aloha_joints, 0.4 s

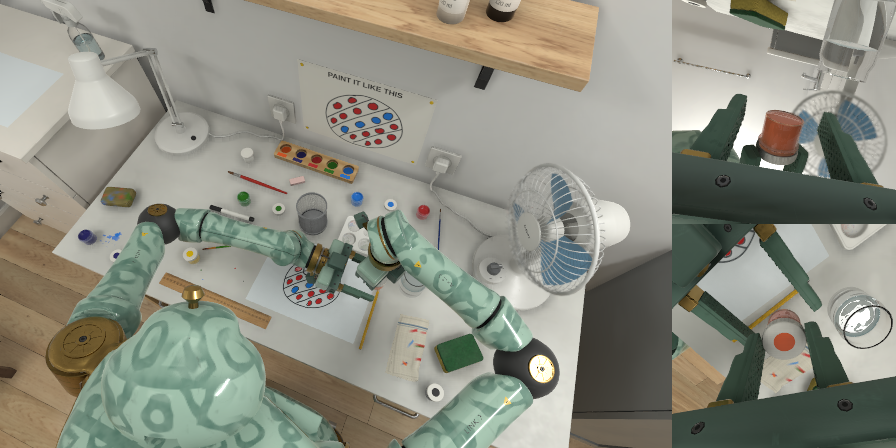R joints 110 34 -81 109 -126 123 -36, 494 -124 919, 0 0 -100, 94 -35 0, 37. L joints 85 28 -90 105 118 -10 135, 492 -117 877, 9 -98 -18, 100 9 -1, 64. Torso joints 180. Base. Camera 204 -147 1700, 42 18 -89, 42 -91 1
[1.480, 0.485, -1.575, 1.841, 2.060, -0.171, 2.358, 0.58, 1.922, 0.595, -1.422, 1.903, -2.201, 2.139, -0.632, 0.33, 0.180, 0.000, 0.000, 0.000]

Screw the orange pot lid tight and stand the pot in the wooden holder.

[1.480, 0.485, -1.575, 1.841, 2.060, -0.171, 2.358, 0.58, 1.922, 0.595, -1.422, 1.903, -2.201, 2.139, -0.632, 0.24, 0.180, 0.000, 0.000, 0.000]
